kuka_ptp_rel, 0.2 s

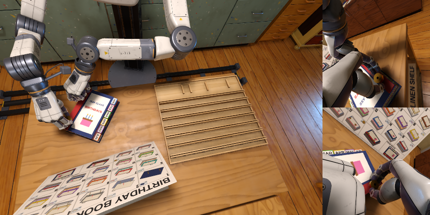R joints 46 17 -38 83 34 -75 11, 657 -82 68, 0 0 -100, 90 43 0, 17, tips 16 32 123, 24 64 125, 6 64 124, -10 42 57, -22 41 51. L joints 66 20 -80 98 45 -65 41, 540 -57 69, 0 0 -100, -78 62 0, 30, tips 15 -24 125, 24 -69 125, 6 -70 125, -10 -40 66, -22 -40 59. Torso joints 657. Base. Camera 815 268 656, -40 3 -92, -11 99 8

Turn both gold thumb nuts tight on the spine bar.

R: PTP_REL {A1 -0.88, A2 -2.79, A3 -0.50, A4 1.49, A5 -11.54, A6 -5.53, A7 15.46}
R: GRIP(2.7)
L: PTP_REL {A1 -0.34, A2 -0.02, A3 0.13, A4 0.61, A5 -1.60, A6 -0.97, A7 2.46}
L: GRIP(30.8)
